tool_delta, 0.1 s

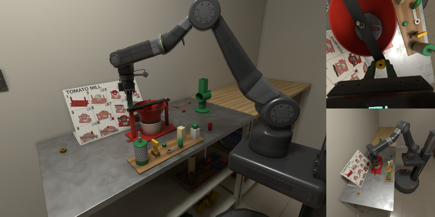R -173 281 794, 0 100 0, 32 0 -95, 28. Base. Camera 475, -2 36 93, 100 4 0

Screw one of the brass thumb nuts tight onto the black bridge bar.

R500500500500500529472 B500500500
